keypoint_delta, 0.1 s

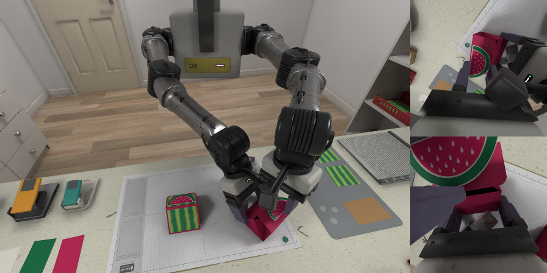R 103 467 262, 34 85 -40, -76 0 -65, 75. L 152 389 234, 0 99 -13, -65 10 75, 34. Base. Camera 492, -2 66 75, 100 3 0

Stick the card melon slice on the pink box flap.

R500500500497500497503500503 L500504500503500497497500503
